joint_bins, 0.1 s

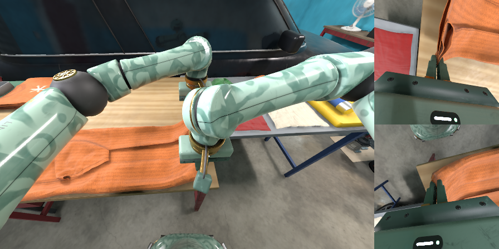R joints 113 20 -94 129 127 -101 136, 343 -38 906, 0 0 -100, -6 100 0, 4. L joints 103 1 -84 67 126 -117 108, 565 -27 907, 0 1 -100, -6 100 1, 5. Torso joints 218. Base. Head 0 49. Camera 199 0 1248, 66 0 -75, 0 -100 0

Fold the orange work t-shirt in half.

134 122 129 123 135 127 129 14 131 134 129 135 132 127 129 14 128 128 128 128 128 128
